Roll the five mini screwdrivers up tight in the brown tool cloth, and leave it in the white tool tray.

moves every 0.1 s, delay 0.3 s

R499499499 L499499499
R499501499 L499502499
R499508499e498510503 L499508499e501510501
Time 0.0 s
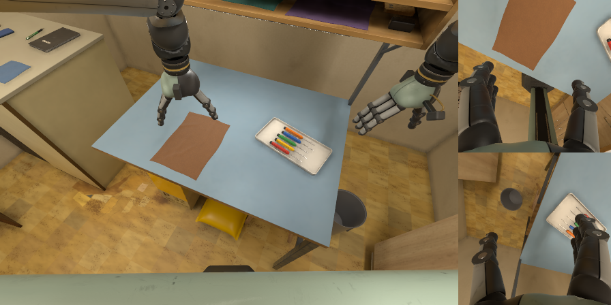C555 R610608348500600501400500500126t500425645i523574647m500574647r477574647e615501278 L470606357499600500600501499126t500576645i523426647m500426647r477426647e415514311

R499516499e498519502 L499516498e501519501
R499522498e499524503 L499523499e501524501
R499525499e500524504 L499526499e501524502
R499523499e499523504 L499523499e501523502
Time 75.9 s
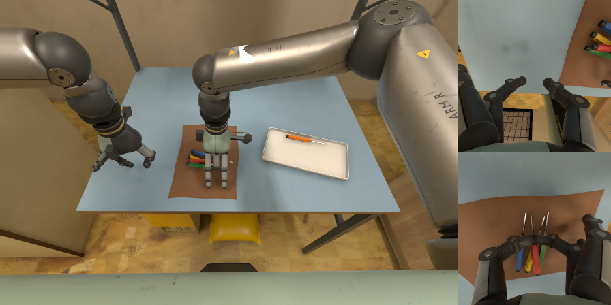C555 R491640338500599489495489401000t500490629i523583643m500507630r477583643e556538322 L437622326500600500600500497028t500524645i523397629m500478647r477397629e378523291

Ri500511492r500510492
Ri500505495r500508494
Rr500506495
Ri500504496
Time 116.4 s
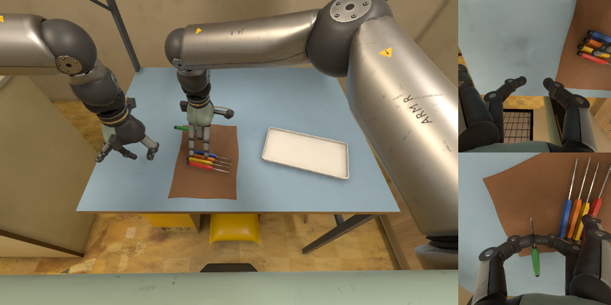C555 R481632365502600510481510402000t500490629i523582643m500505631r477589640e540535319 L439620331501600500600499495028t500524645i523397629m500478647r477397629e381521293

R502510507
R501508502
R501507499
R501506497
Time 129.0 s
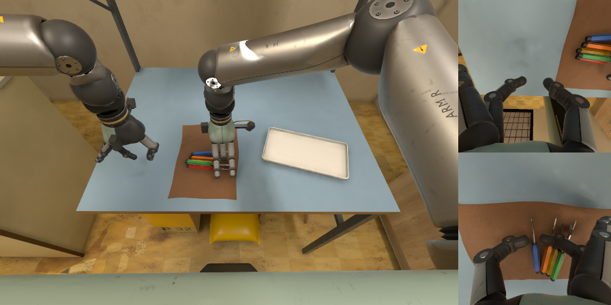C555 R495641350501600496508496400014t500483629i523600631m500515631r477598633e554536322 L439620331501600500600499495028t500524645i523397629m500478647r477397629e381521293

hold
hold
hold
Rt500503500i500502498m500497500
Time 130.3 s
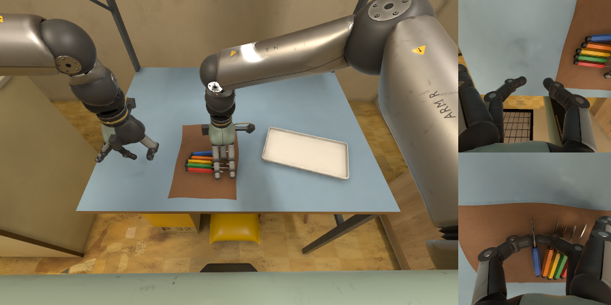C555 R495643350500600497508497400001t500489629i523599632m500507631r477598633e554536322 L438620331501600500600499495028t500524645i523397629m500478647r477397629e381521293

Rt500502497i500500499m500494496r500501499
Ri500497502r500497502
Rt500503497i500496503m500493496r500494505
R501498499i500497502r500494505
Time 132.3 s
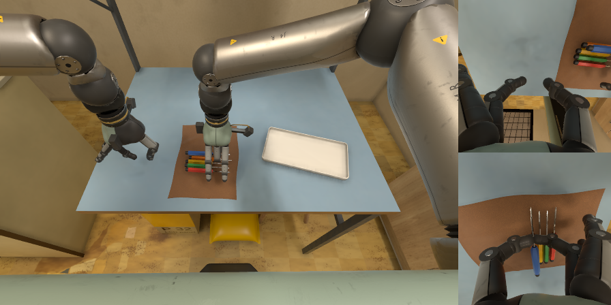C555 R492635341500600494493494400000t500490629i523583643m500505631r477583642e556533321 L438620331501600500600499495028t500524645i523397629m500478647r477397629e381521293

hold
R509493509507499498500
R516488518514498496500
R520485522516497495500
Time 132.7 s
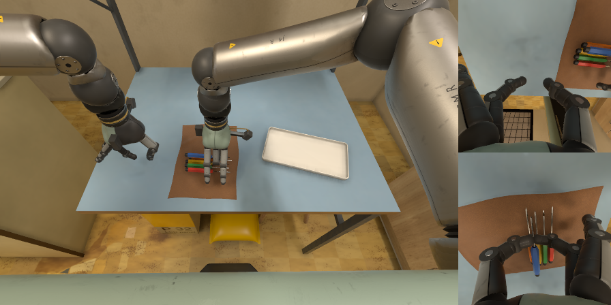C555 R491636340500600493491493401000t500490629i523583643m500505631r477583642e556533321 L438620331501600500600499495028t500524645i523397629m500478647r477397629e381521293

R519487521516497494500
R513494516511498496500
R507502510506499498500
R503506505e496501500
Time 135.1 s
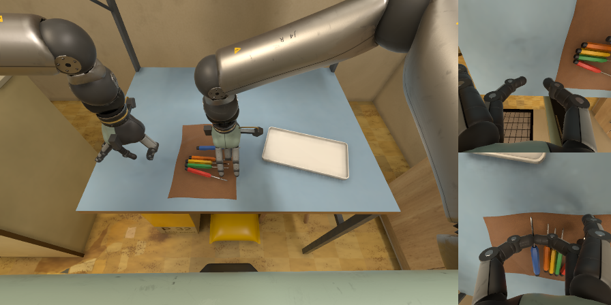C555 R500632347509598520496521402000t500490629i523582643m500505631r477583642e557526319 L438620331501600500600499495028t500524645i523397629m500478647r477397629e381521293

R484510490487502506500
R491510491492502503500
R498510494
R501507496
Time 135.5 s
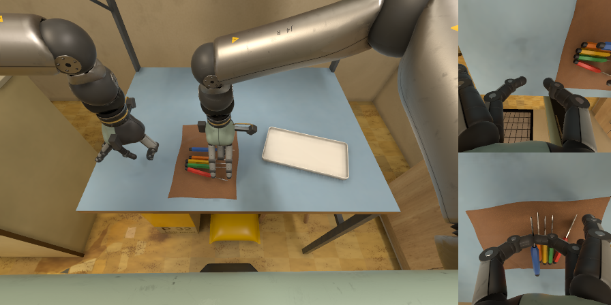C555 R494632343503600504494504400000t500490629i523582643m500505631r477583642e557529320 L438620331501600500600499495028t500524645i523397629m500478647r477397629e381521293

hold
R501499499
hold
hold
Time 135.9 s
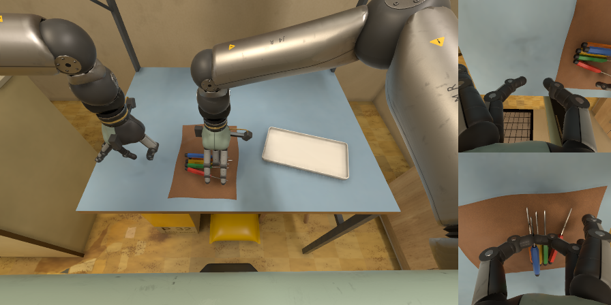C555 R491636340500600496492496400000t500490629i523582643m500505631r477583642e556533321 L439620331501600500600499495028t500524645i523397629m500478647r477397629e381521293

R501502499
R501505498500500501500
R501506498
R501505499
R501504499
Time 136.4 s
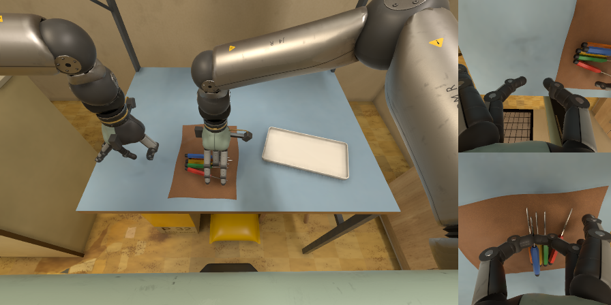C555 R491637340500600496492496400000t500490629i523582643m500505631r477583642e556533321 L439620331501600500600499495028t500524645i523397629m500478647r477397629e381521293

R501503498
hold
hold
hold
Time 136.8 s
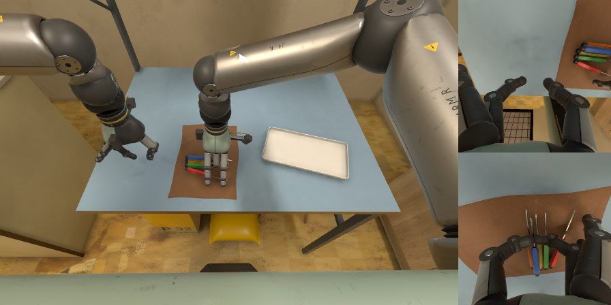C555 R491640340499600496492496400000t500490629i523582643m500505631r477583642e556535322 L438620331501600500600499495028t500524645i523397629m500478647r477397629e381521293

Rt500502499m500497498
Rt500500499m500499500
Rt500499500m500501500
hold
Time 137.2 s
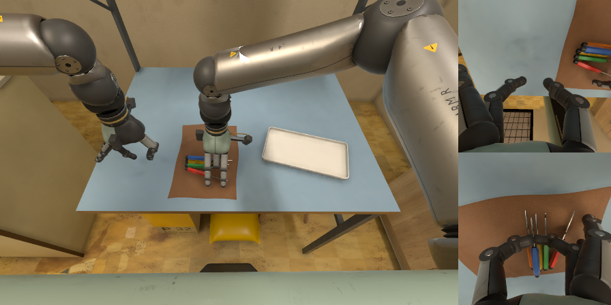C555 R491640340499600496492496400000t500490629i523582643m500505631r477583642e556536322 L438620331501600500600499495028t500524645i523397629m500478647r477397629e381521293

Rt500498500m500502500
Rt500497500i500505497m500504500r500505498
Rt500494500i500512492m500508500r500511494
Rt500493500i500513491m500509500r500515490
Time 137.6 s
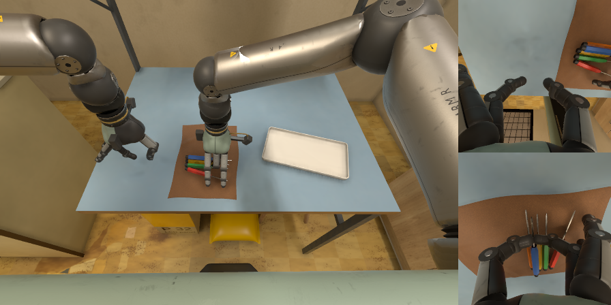C555 R491640340499600496492496400000t500490629i523582643m500505631r477583642e556535322 L438620331501600500600499495028t500524645i523397629m500478647r477397629e381521293

Rt500495500i500513491r500512491
Rt500498500i500510493r500510492
Ri500507495m500501500
Ri500504497r500504497
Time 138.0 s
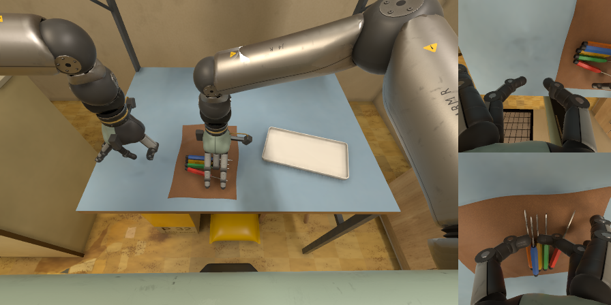C555 R491640340499600496492496400011t500484629i523593636m500513631r477594636e556536322 L438620331501600500600499495028t500524645i523397629m500478647r477397629e381521293

hold
Ri500501499
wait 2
R501498499
R501496499i500502498
R501494499
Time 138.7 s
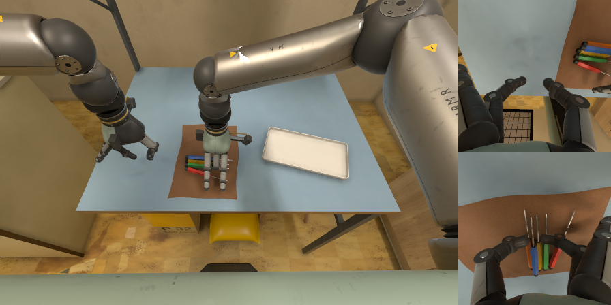C555 R491640340499600496492496400014t500483629i523601630m500515631r477602629e556536322 L438620331501600500600499495028t500524645i523397629m500478647r477397629e381521293

R501491499
R501490499
R501491498i500503497
R501493493500503500500e500494499
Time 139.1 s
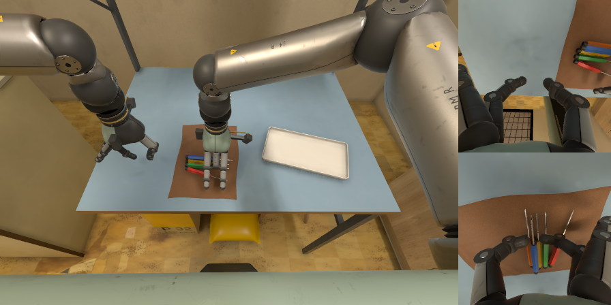C555 R491638340499600496492496400014t500483629i523601631m500515631r477602629e556535322 L438620331501600500600499495028t500524645i523397629m500478647r477397629e381521293

R501495485501507500500
R501497478501510500500
R501498475500512500500
R501500477500511499500
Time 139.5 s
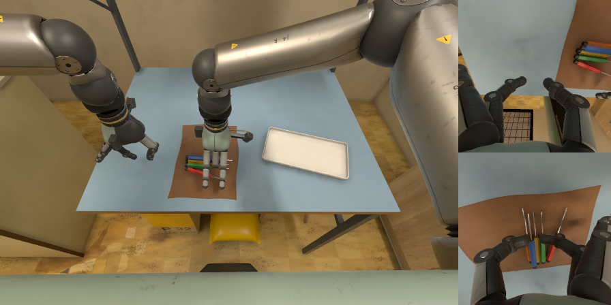C555 R491635339499600496490496401014t500483629i523601631m500515631r477602629e557532321 L438620331501600500600499495028t500524645i523397629m500478647r477397629e381521293

R501504481500508499500
R501507485500505500500
R501509489
R501508493
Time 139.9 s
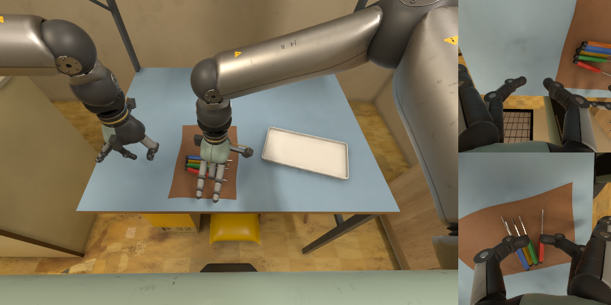C555 R491635329499600498473497404014t500483629i523601631m500515631r477602629e559533321 L438620331501600500600499495028t500524645i523397629m500478647r477397629e381521293

hold
hold
hold
R501501499
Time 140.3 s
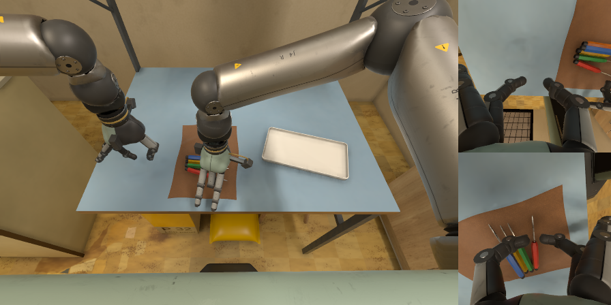C555 R491639325499600497470497405014t500483629i523601631m500515631r477602629e559536322 L438620331501600500600499495028t500524645i523397629m500478647r477397629e381521293

R501503499
R501504499
R501505499
R501505499
R501504499
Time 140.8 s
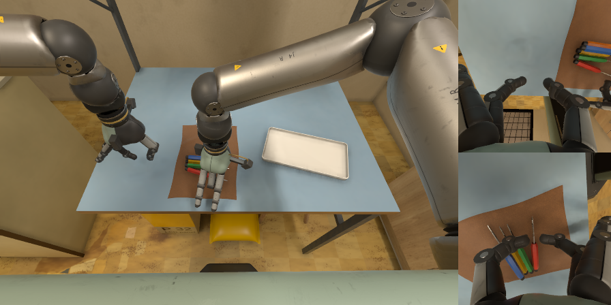C555 R491639325499600497470497405014t500483629i523601631m500515631r477602629e559537322 L438620331501600500600499495028t500524645i523397629m500478647r477397629e381521293

R501504499
R501505499
R501504499
hold
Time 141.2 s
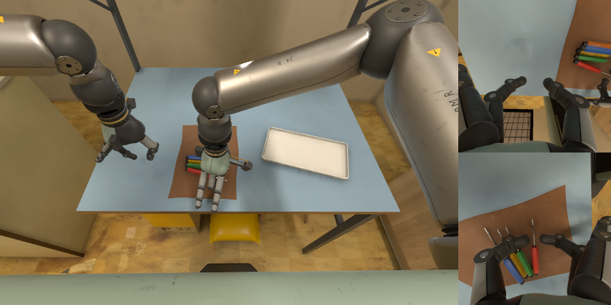C555 R491642325499600497470497405014t500483629i523601631m500515631r477602629e559538322 L438620331501600500600499495028t500524645i523397629m500478647r477397629e381521293

hold
hold
Rt500504500i500502498m500496500
Rt500505500m500494500
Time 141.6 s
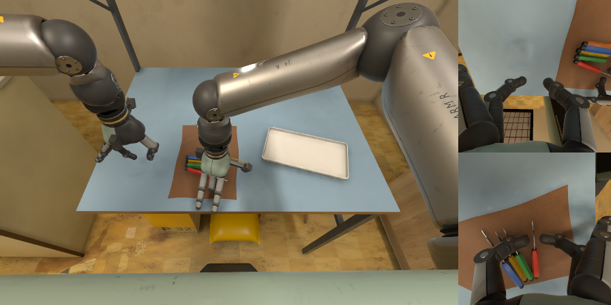C555 R491643325499600497470497405014t500483629i523601631m500515631r477602629e558539322 L438620331501600500600499495028t500524645i523397629m500478647r477397629e381521293

hold
Rt500504500m500494500
Rt500504500m500494500
Rt500504500
Rt500504499m500496499
Rt500505499
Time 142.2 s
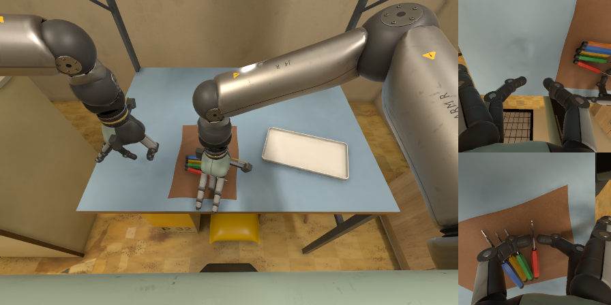C555 R491643325499600497470497405005t500487629i523600632m500510631r477602629e558539322 L438620331501600500600499495028t500524645i523397629m500478647r477397629e381521293

Rt500501499i500502498m500497498
Rt500502497i500499500m500494496r500497503
Ri500496503m500493496r500494505
Rt500503498i500495504r500494505
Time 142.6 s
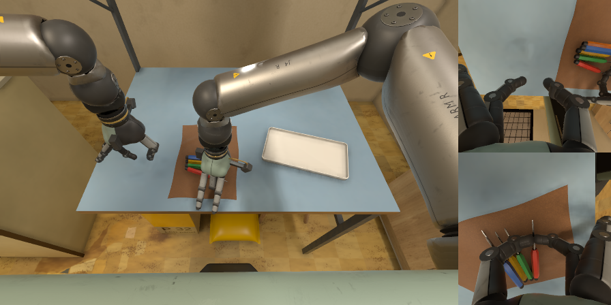C555 R491643325499600497470497405000t500491630i523600632m500506631r477602629e558539322 L438620331501600500600499495028t500524645i523397629m500478647r477397629e381521293

Ri500497503r500494505
Ri500499501r500494505
Ri500499500r500494505
R501497499r500496503
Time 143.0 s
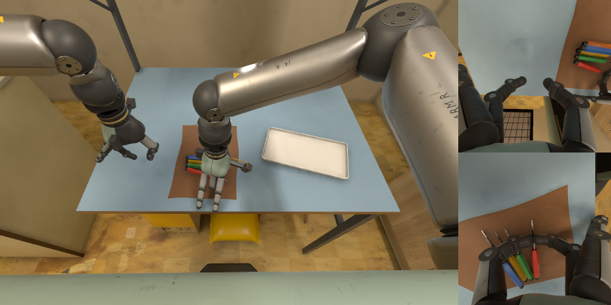C555 R491643325499600497470497405000t500490629i523595636m500505631r477599632e558539322 L438620331501600500600499495028t500524645i523397629m500478647r477397629e381521293

R501494499
R501491499i500495503
R501489499i500493504
R501487499
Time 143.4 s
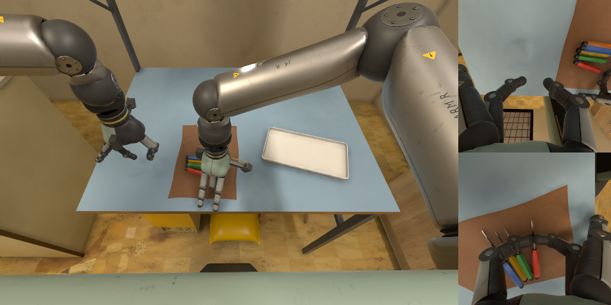C555 R491643325499600497470497405000t500490629i523591638m500505631r477592638e558539322 L438620331501600500600499495028t500524645i523397629m500478647r477397629e381521293

R501485499
R501487502501498500500i500497502
R501491507502496499500
R501494511503493499500
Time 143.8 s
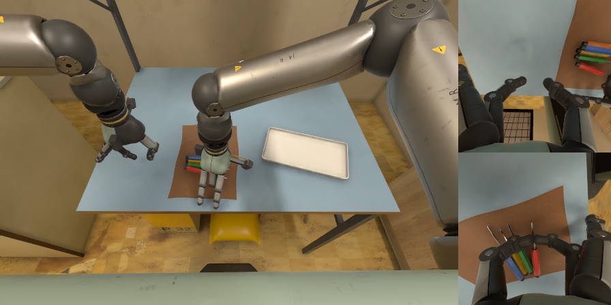C555 R491639325499600497470497405000t500490629i523585641m500505631r477591639e559536322 L438620331501600500600499495028t500524645i523397629m500478647r477397629e381521293

R501497513503492500500
R502498515503491500500e496493498
R502499516504491499500
R501500512504493500500
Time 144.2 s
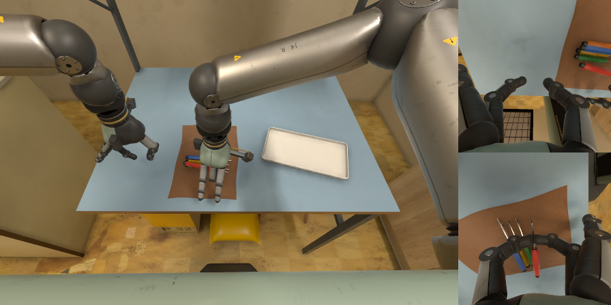C555 R491635327500600499474499403000t500490629i523583643m500505631r477591639e559533321 L438620331501600500600499495028t500524645i523397629m500478647r477397629e381521293

R502503507502496500500
R502504503501498500500
hold
hold
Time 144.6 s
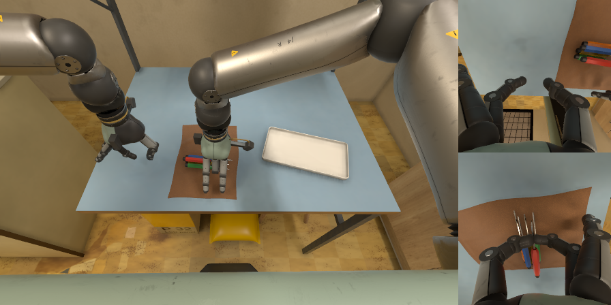C555 R492634334501600505488505401000t500490629i523582643m500505631r477591639e557530321 L439620331501600500600499495028t500524645i523397629m500478647r477397629e381521293

hold
R500502499502500499500
R500505499503500499500
R501506499503500499500
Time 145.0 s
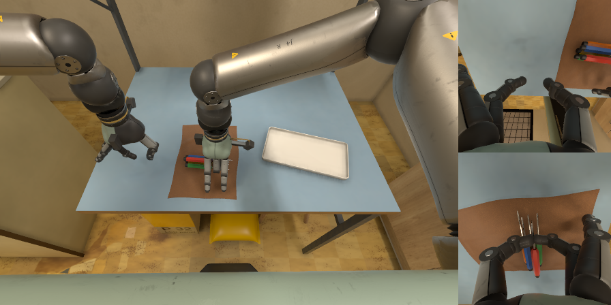C555 R492636335501600506490506401000t500490629i523582643m500505631r477591639e557531321 L438620331501600500600499495028t500524645i523397629m500478647r477397629e381521293

R501506499503499499500
R501505499
R501503499
R501501499
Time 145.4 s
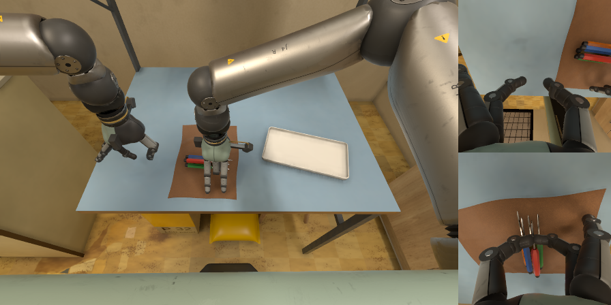C555 R492637336502600509490509401000t500490629i523582643m500505631r477591639e556532321 L439620331501600500600499495028t500524645i523397629m500478647r477397629e381521293

hold
hold
Rt500502498i500502498m500495497r500501499
Rt500499499i500510494m500501499r500504497
Rt500494500i500513491m500508500r500508494
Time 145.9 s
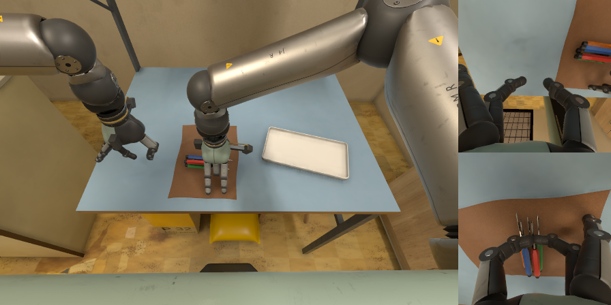C555 R492639336503599510491510401000t500490629i523583643m500505631r477591639e555533321 L439620331501600500600499495028t500524645i523397629m500478647r477397629e381521293

Rt500493501i500513491m500510500r500509493
Rt500494500i500512490m500509500r500506495
Ri500508494r500504497
Rr500504497
Ri500502498
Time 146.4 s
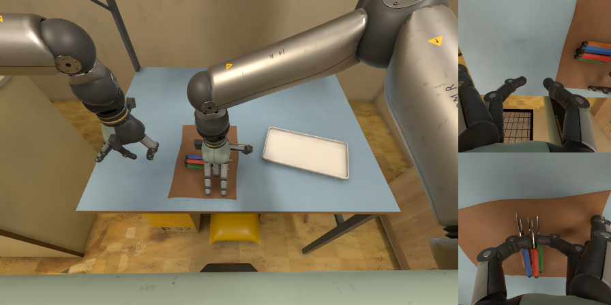C555 R492639336503599510491510401002t500488629i523592637m500508630r477594637e555533321 L439620331501600500600499495028t500524645i523397629m500478647r477397629e381521293

Ri500501499r500504496
Rr500504496
R501498499r500503497
R501497499
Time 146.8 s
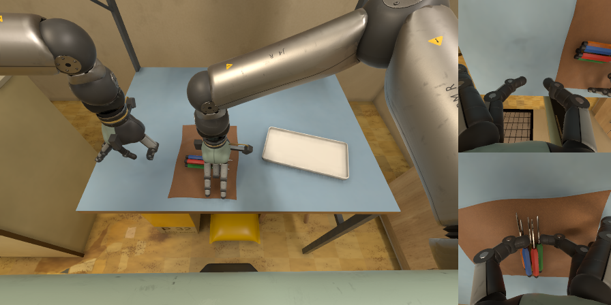C555 R492639336503599510491511401013t500484629i523602630m500515630r477598633e555533321 L439620331501600500600499495028t500524645i523397629m500478647r477397629e381521293

R501496499
R501495499
R501492499
R501488499
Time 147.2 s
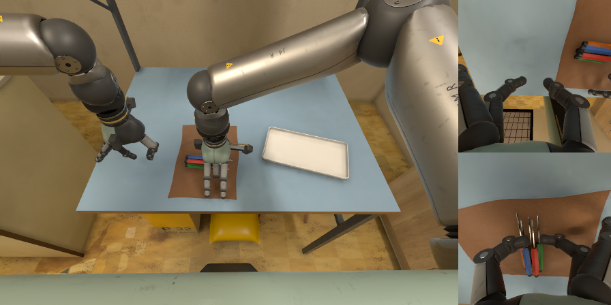C555 R492639336503599511491511401014t500483629i523603629m500515630r477602629e555532321 L439620331501600500600499495028t500524645i523397629m500478647r477397629e381521293

R501485498500499500500
R502484495500495499500
R503484491500490499500
R504485487500485499500
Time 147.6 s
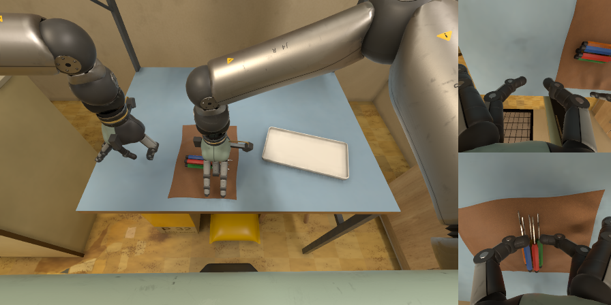C555 R492636336503599511491511401014t500483629i523603629m500515630r477602629e556530321 L439620331501600500600499495028t500524645i523397629m500478647r477397629e381521293

R505485485500483499500
R505486484499482499500
R505485484499481499500
R505486484500482499500e505485495
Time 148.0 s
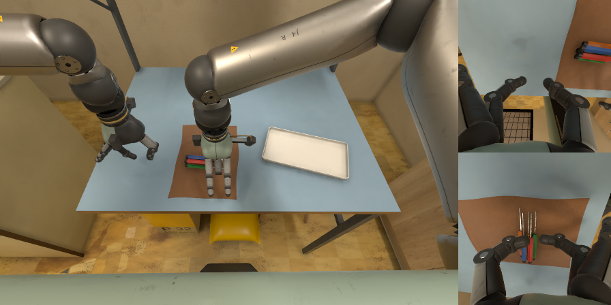C555 R493629332502599511505511401014t500483629i523603629m500515630r477602629e557525319 L439620331501600500600499495028t500524645i523397629m500478647r477397629e381521293

R504489487500486499500
hold
R502498498
R502499500500500500500
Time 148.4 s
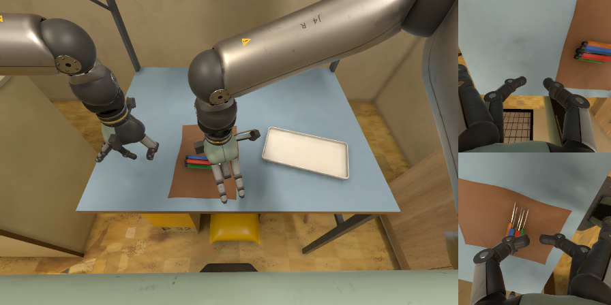C555 R494624327501599511529510405014t500483629i523603629m500515630r477602629e560519317 L438620331501600500600499495028t500524645i523397629m500478647r477397629e381521293

hold
Rt500498503m500502503
Rt500486513m500514512
Rt500467519m500536518
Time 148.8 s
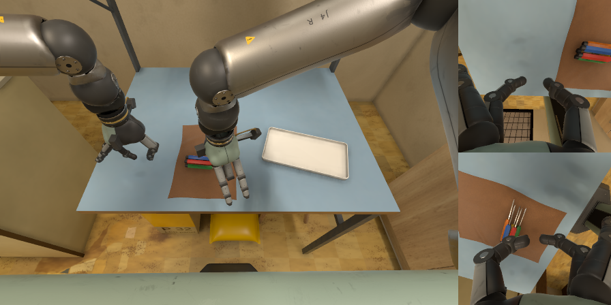C555 R495622324501599511538510408014t500483629i523603629m500515630r477602629e561518317 L438620331501600500600499495028t500524645i523397629m500478647r477397629e381521293

Rt500451515m500549514
Rt500455507m500545505
Rt500467499m500529499
Rt500482496m500513497
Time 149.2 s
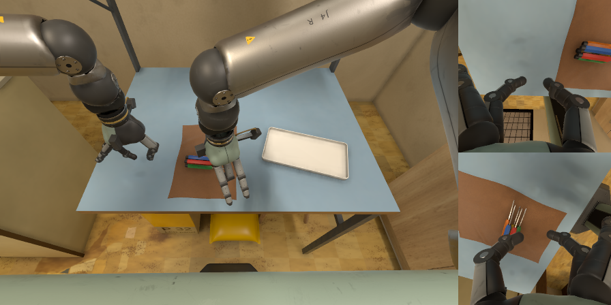C555 R495622324501599511538510408052t500466643i523603629m500536646r477602629e561518317 L438620331501600500600499495028t500524645i523397629m500478647r477397629e381521293

hold
hold
R502501494500492500500t500501499m500497500 L507501493499500500500
R503503490500484499500t500505500m500494500 L513504487498500500500
